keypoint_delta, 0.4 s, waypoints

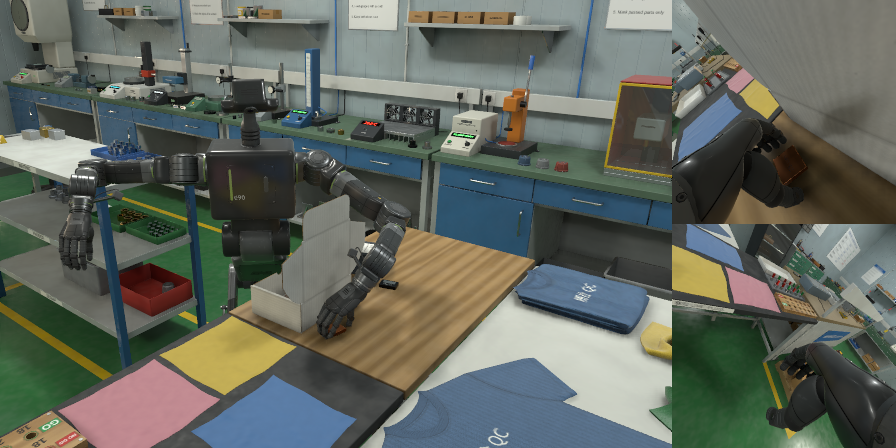R -711 683 1449, 1 100 -9, 12 -9 -99, 58, tips 15 10 124, 21 83 126, 4 83 125, -13 84 121, -27 86 109. L 4 824 1335, -9 99 10, 86 2 51, 70, tips 15 -4 125, 21 -90 126, 4 -90 125, -13 -90 122, -27 -90 109. Base. Camera 1659, 0 36 93, 100 -1 0

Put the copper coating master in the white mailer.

R500500500500500504501499496t500499500i500500500m499501501r500500500l500500500 L500500500481499488520500511t500488500i500512500m500514500r500514500l499511500 B500500500
